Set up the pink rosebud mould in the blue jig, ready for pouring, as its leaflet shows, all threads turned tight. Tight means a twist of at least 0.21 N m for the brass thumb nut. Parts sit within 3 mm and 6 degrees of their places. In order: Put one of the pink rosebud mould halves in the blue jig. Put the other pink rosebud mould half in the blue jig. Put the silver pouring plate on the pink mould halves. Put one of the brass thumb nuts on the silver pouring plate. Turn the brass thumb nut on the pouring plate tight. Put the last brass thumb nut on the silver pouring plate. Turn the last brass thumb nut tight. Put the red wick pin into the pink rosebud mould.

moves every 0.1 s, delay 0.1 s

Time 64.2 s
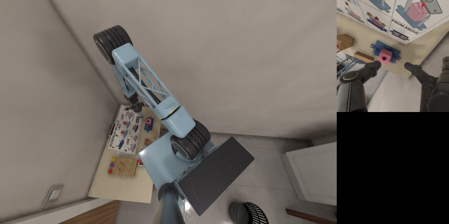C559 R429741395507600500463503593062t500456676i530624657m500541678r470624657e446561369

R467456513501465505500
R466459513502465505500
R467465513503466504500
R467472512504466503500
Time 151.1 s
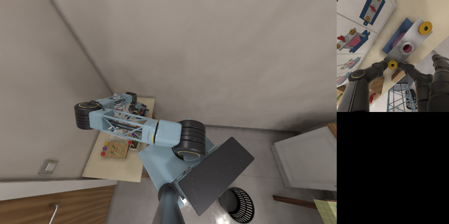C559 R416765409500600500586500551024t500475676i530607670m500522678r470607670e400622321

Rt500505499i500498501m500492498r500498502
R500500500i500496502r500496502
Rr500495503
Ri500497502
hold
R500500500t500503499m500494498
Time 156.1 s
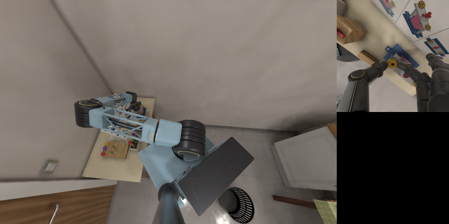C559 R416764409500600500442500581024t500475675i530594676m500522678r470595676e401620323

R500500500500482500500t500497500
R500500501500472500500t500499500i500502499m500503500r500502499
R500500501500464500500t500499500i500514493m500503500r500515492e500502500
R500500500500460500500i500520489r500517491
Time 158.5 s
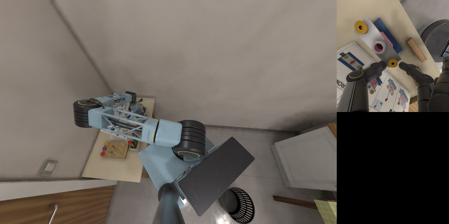C559 R415762409500600500574500433032t500472675i530624657m500526678r470625657e401618322

R500499500500459501500
R501500500500459500500
R502502500500459500500
R500499500500459501500
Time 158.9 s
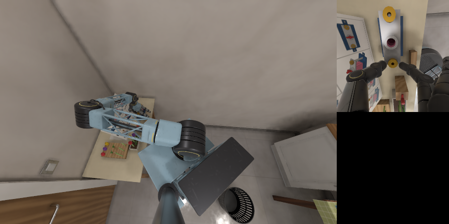C559 R415765409500600500599500487032t500472675i530624657m500526678r470625657e401620322

R501499500500459501500e500501500
R501500500500460500500
R501502500500465500500
R500503501500472500500
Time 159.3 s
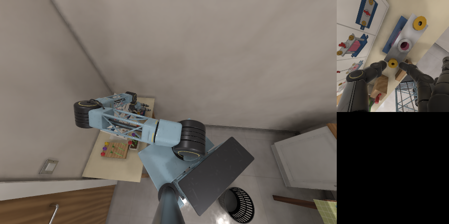C559 R416764409500600500589500545032t500472675i530624657m500526678r470625657e401620322

R501503501500482500500
R501502500500491500500
R500501499500497500500
R500500500500499500500
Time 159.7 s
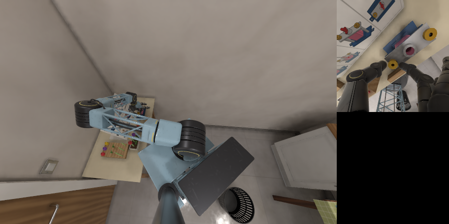C559 R416765409500600500576500565032t500472675i530624657m500526678r470625657e401620323

hold
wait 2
R500500500500501500500t500503500m500496500
Rt500504500m500495500
R500500500500502501500
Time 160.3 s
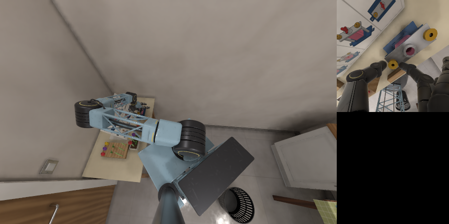C559 R416765409500600500576500565031t500472675i530624657m500526678r470625657e401620323

R500500500500503501500t500504500m500495500
R501500500500504500500t500504500m500501500
R501500500500506500500t500499500m500499499
R500500499500511500500t500502499i500499501m500495498r500499501
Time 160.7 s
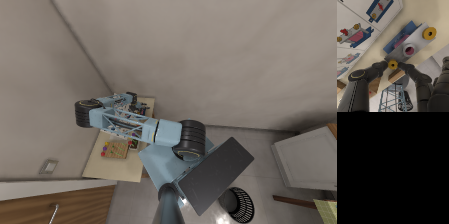C559 R416765409499600500579500561024t500475676i530624657m500523678r470625657e401620323

R500500500500518500500t500504499i500495505m500489497r500496504
R500500500500528499500t500507498i500493506m500487496r500491507e498501498
R500500499500536499500i500493506r500491507
R499500499500540500500t500507498i500492506r500492506
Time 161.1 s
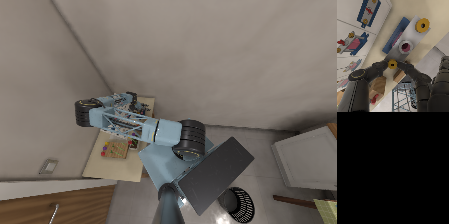C559 R416765409500600500592500539021t500476675i530621660m500521678r470621660e401620323

R499500499500541500500i500492506r500492506e500500500
R499500499500542500500i500492506r500492505
R499500499500541500500i500492505r500492505
R499500499500541500500i500492505r500492505e500500500
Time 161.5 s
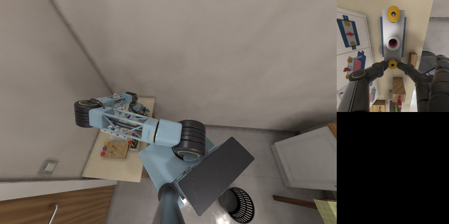C559 R415765409500600500598500480021t500476675i530612667m500521678r470610668e401619323

R499500500500541500500i500493504r500492505
R499500500500541500500i500493504r500492504e499502497
R499500500500541500500
R499500500500541500500i500495502
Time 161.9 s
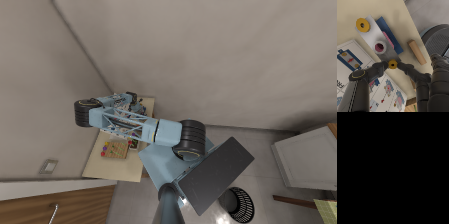C559 R415765409499600500569501428021t500476675i530603673m500521678r470601674e401620323

R499500500500541500500r500496502
R499499500499541500500i500497501e500500499
R499500500499542500500i500496502
R499500500500542499500
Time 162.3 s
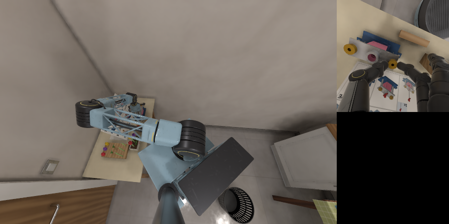C559 R415766409499600500516500401021t500476676i530598675m500521678r470596676e401620323

R499499500500541499500
R499500500500541500500
R499500501500541500500
R500500501500541500500e500501500
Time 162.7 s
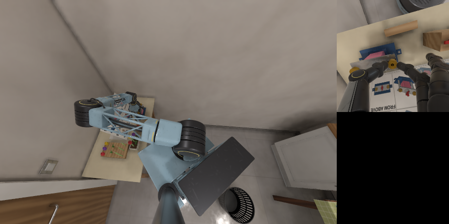C559 R415764409500600500456500410021t500476676i530595677m500520677r470595677e401619323

R500500500500541500500
R500499500500541500500
R500499501500541500500m500491497
R500500501500541500500e500503501
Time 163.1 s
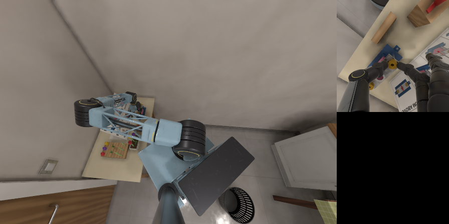C559 R415764409500600500413500451021t500476676i530594677m500520677r470595677e401619323

R500500500500541500500
R500500500500542500500
R501500500500542500500
R501499500500541500500e500500500
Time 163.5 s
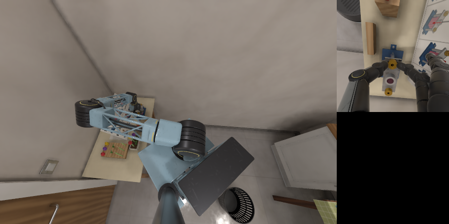C559 R415765409500600500400500509021t500476676i530594677m500520677r470595677e401620323

R501499500500541500500
R501500500500541500500
R501500500500536500500
R500499500500528500500e500500500
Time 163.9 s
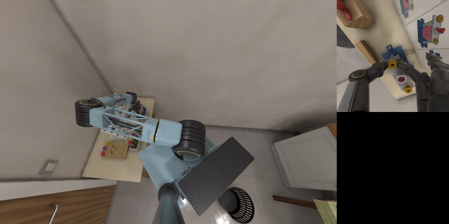C559 R416765409500600500423500564021t500476676i530594677m500520678r470595677e401619324

R500499499500518500500
hold
hold
Rt500507497m500491497
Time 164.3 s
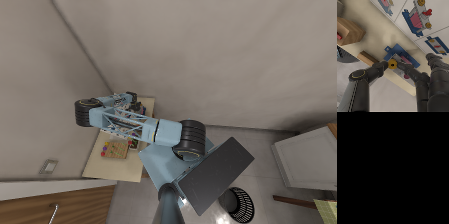C559 R416765409500600500445500583021t500476676i530594677m500521678r470595677e401619324

R500497500t500504499m500496499
R500495500500499500500t500499500m500499500
Rm500501500
R501498500500498500500
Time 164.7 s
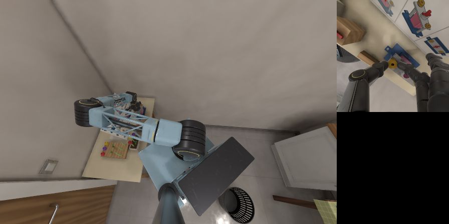C559 R416764409500600500444500583022t500476676i530594677m500521678r470595677e401619323

R501500500500496500500t500498500m500501500
R500500500500494500500t500497500m500502500
R500499500500489500500t500497500m500503500
R500499500500482500500i500502499m500503500r500502499
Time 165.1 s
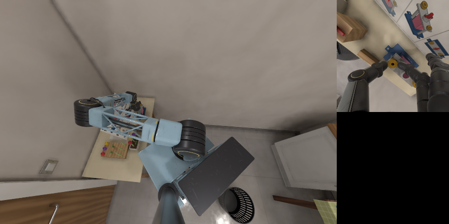C559 R416764409500600500438500579026t500474676i530594677m500523678r470595677e401618323

R500500500500472500500t500498500i500516491m500503500r500516491e500501500
R500500500500463500500i500517491r500519489
R500500500500459500500i500517490r500519488e500501500
R499499500499459500500i500516489r500515489e500501500
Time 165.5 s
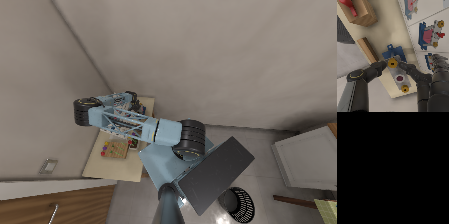C559 R416763409500600500410500544031t500472676i530609669m500526678r470609669e401618323

R500500500499459500500i500513490r500512491
R500500500500459501500i500510492e500500500
R500500500500459501500r500505496
R500500500500459500500
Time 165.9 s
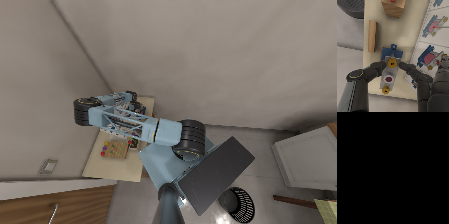C559 R415763409499600500401499485031t500472676i530623659m500526678r470624658e401617323

R499500500500459500500i500501499e499502497
R500500500500459500500
R500500500500459500500
R501501500500460501500
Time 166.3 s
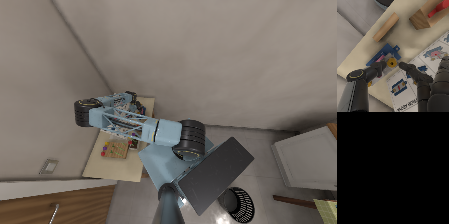C559 R415764409500600500427500432031t500472676i530623658m500526678r470625657e401619323

R500500500500460501500i500502498
R500499499500459500500
R500499499500459500500e499501496
R500500499500459501500
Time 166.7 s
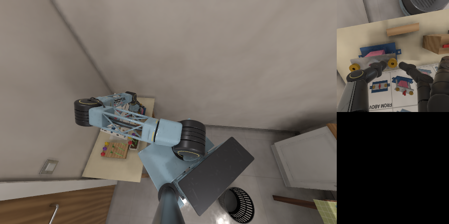C559 R415764409500600500479500402031t500472676i530623659m500526678r470625657e401618324

R501500500500459501500
R501500500500459500500
R500500499500459500500e499502497
R500500499500459500500
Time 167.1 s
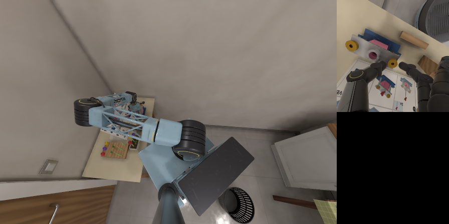C559 R415764409500600500538500407031t500472676i530623659m500526678r470625657e401618324

R500500500500459501500
R501500501500459501500
R501499500500460501500
R501500499500460500500
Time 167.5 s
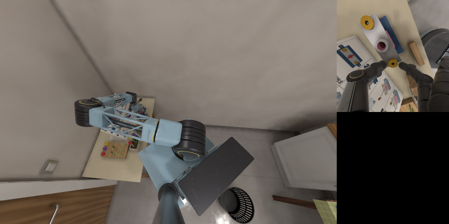C559 R415764409500600500584500446031t500472676i530623659m500526678r470625657e401619323

R501500500500459500500e500502499
R501500501500459500500
R501499500500459501500
R500498500500459501500e499499499
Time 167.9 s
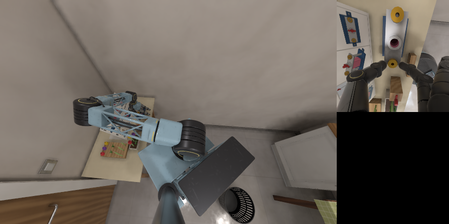C559 R416762409500600500600500502031t500472676i530623659m500526678r470625657e401617323

R501501500500459500500
R500502500500460500500
R501503500500468500500
R501503501500477501500
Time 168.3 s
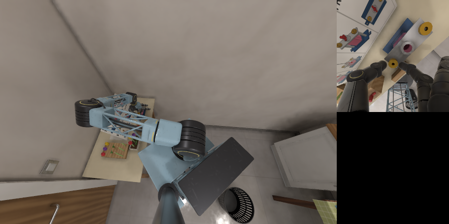C559 R416765409500600500582500558031t500472676i530623659m500526678r470625657e401619324

R500503500500486501500
R500502500500494500500
hold
R500499500500500500500
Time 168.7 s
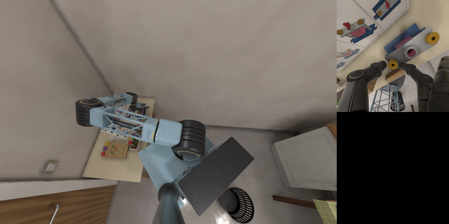C559 R416766409500600500570500571031t500472676i530623659m500526678r470625657e401620324

hold
hold
R501500500t500501500i500502498m500498500
R501500500500501499500t500505500m500495500
R501500500500502499500m500495500
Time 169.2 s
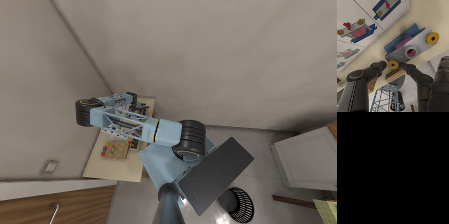C559 R416766409500600500570500571031t500472676i530623659m500526678r470625657e401620324

R500500500500502500500m500495500
R500500500500504500500t500499500m500495500
R500500500500506500500t500502499m500496498r500499501
R500500500500511500500t500505498i500499500m500492497r500497503
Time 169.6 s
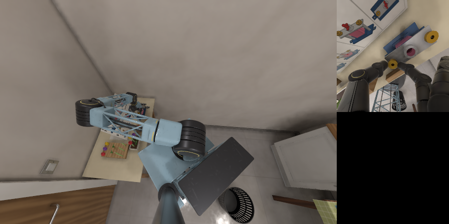C559 R416766409500600500573500568024t500475676i530622660m500522679r470625657e401620324

R500500499500518500500t500509497i500495504m500489495r500493506
R500500499501528500500t500508498i500492506m500489496r500491507
R500499499501537500500i500494505r500492507
R500499500500541500500i500496503r500492506
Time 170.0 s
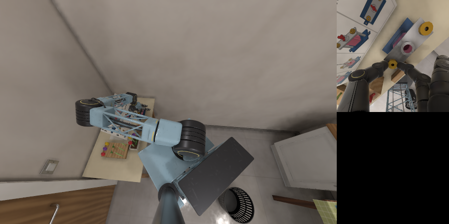C559 R416766409500600500588500547021t500476675i530614666m500521678r470619662e401620324

R500500500500541500500i500498501m500489496r500492505e500501500
R500500500500541500500r500492505
R499499499500541500500i500498501r500492505
R499499500500541500500i500495503r500492505e499501496
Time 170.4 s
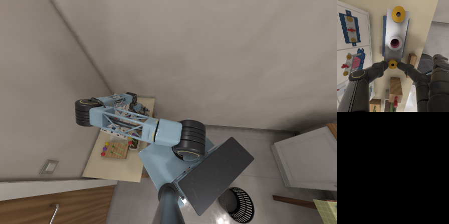C559 R416766409500600500599500489021t500476675i530609670m500521678r470608669e401619324

R500500500500541499500i500494503r500492504
R499500500500541499500
R499500500500541500500i500496502r500496502
R500499500500541500500i500495502r500495502
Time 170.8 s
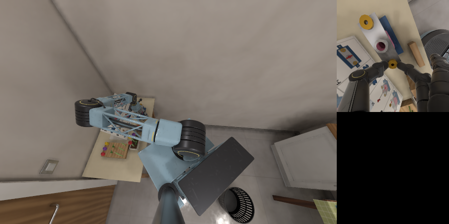C559 R415765409500600500575500434021t500476675i530603673m500521678r470599674e401619324

R500499500500541500500
R499500500500541500500i500495502
R500500500500541500500i500496502e499501496
R500499500500541499500
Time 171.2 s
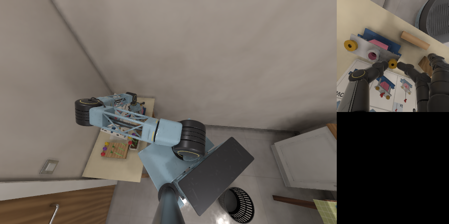C559 R415765409500600500525500403021t500476676i530598675m500521678r470595676e401619324

R500499500500541499500
R500500500500541500500
R500500500500541500500
R500500500500541500500
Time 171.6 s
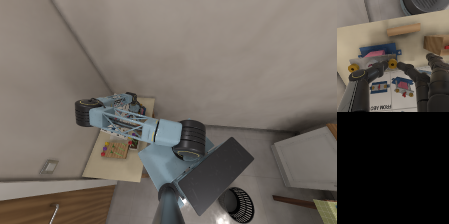C559 R415766409500600500465500406021t500476676i530595676m500520678r470595676e401619324

R500500500500541500500e500501500
R501499500500541500500
R501499500500541500500
R501500500500541500500
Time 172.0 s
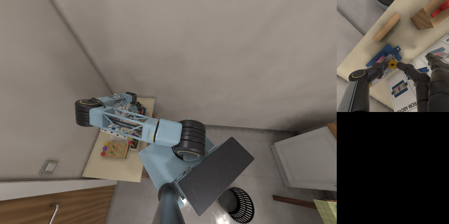C559 R415765409500600500418500443021t500476676i530595676m500520677r470595676e401619324

R501500500500541500500e500501500
R501499500500541500500
R501499500500541500500
R501499500500541500500e500501500
